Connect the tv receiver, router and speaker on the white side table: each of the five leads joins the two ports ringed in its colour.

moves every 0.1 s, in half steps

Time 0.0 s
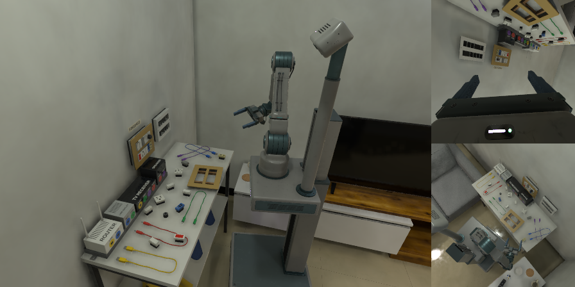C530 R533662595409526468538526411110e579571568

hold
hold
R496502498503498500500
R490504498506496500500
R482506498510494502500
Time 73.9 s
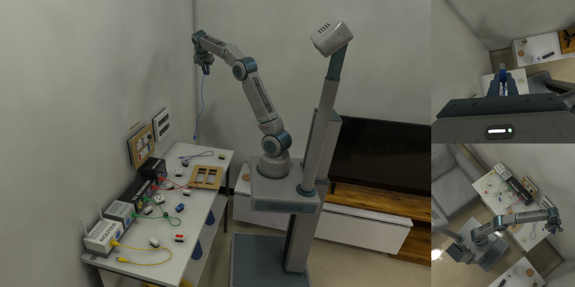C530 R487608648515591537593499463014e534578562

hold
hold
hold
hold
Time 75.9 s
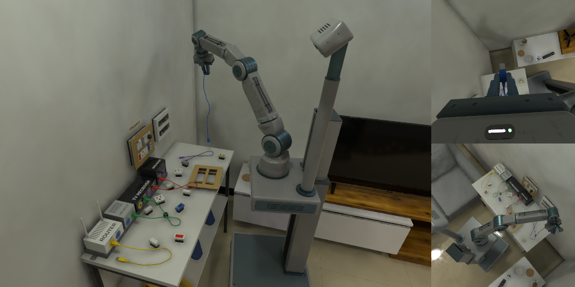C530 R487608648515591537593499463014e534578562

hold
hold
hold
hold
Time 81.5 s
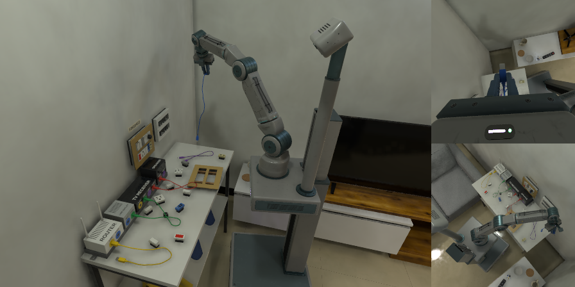C530 R487608648515591537593499463014e534578562

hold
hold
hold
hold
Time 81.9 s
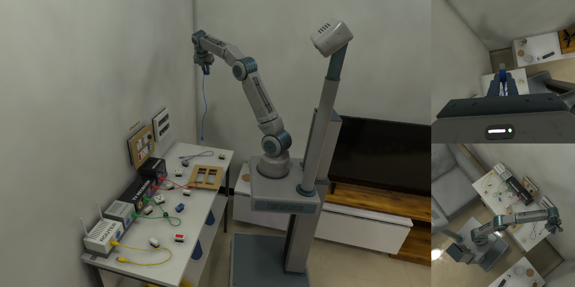C530 R487608648515591537593499463014e534578562

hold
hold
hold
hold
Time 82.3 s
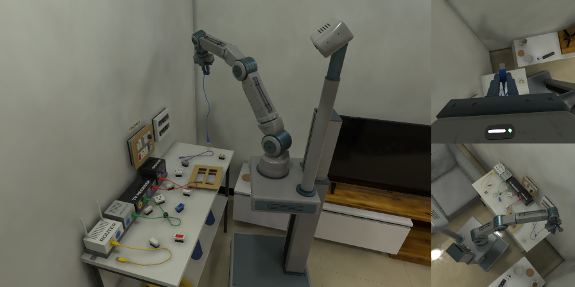C530 R487608648515591537593499463014e534578562

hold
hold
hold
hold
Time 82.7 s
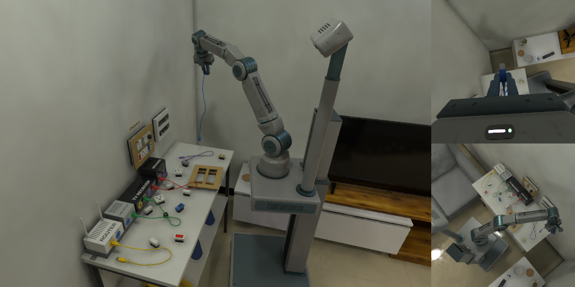C530 R487608648515591537593500463014e534578562

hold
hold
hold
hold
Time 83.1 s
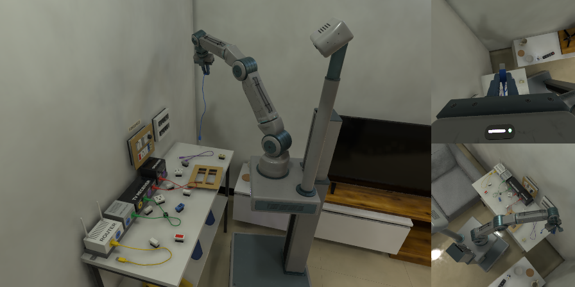C530 R487608648515591537593499463014e534578562

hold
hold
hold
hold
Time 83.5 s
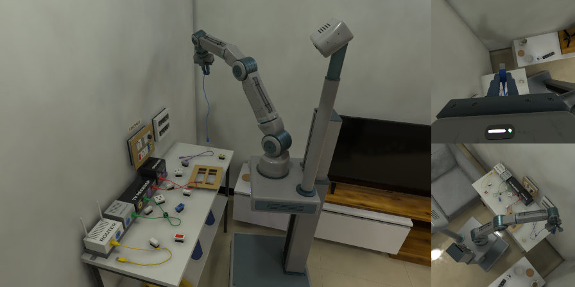C530 R487608648515591537593499463014e534578562

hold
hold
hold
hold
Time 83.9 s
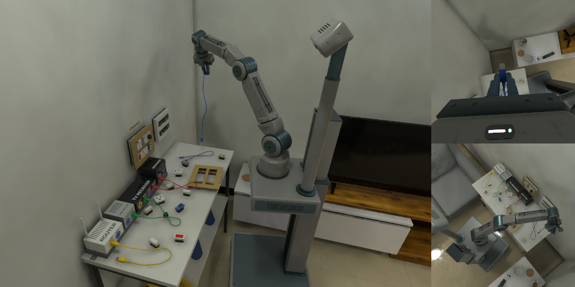C530 R487608648515591537593499463014e534578562

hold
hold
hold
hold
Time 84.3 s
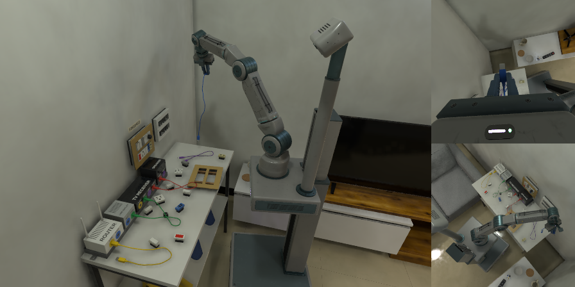C530 R487608648515591537593499463014e534578562

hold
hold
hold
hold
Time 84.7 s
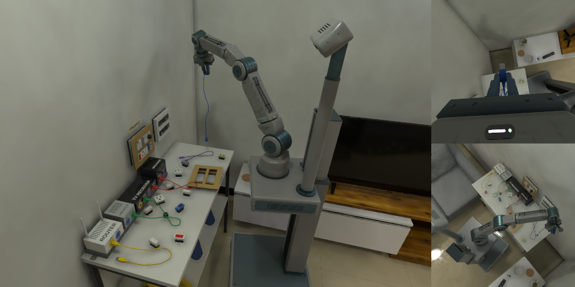C530 R487608648515591537593499463014e534578562

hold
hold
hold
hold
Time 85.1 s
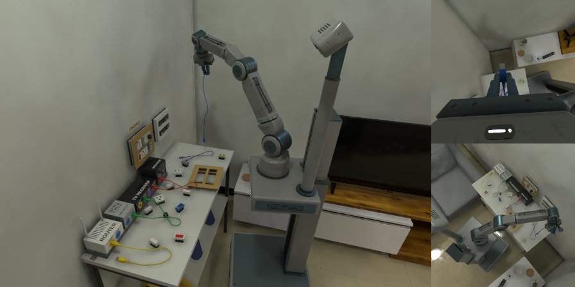C530 R487608648515591537593499463014e534578562

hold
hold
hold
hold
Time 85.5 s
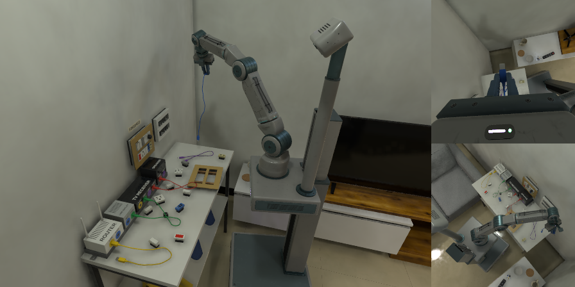C530 R487608648515591537593499463014e534578562

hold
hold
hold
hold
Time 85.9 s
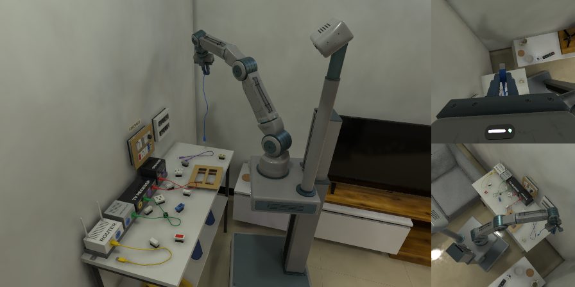C530 R487608648515591537593499463014e534578562

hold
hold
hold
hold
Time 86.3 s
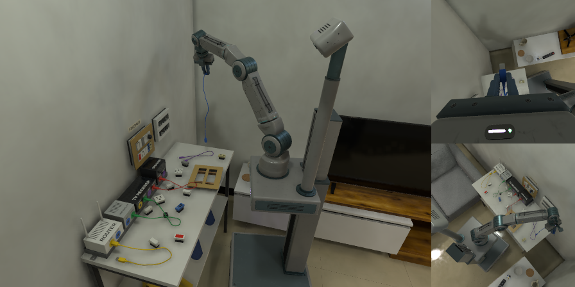C530 R487608648515591537593499463014e534578562

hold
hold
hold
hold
